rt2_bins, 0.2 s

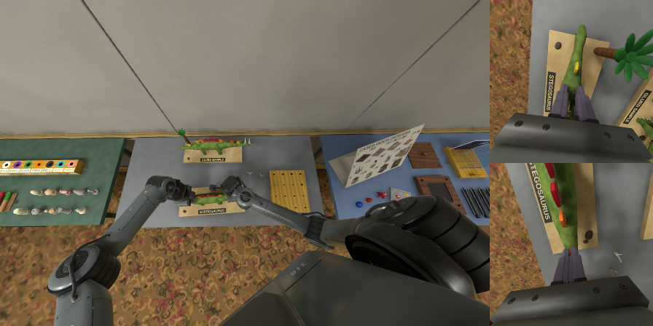R 367 -67 143, 2 1 -100, 87 -50 1, 3. L 478 129 127, 0 0 -100, 87 -50 0, 17. Base. Camera 207 -31 996, 30 -20 -93, -56 -83 0

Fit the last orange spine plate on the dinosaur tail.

0 128 128 127 128 128 128 254 128 128 128 128 128 128 208 128 128 128
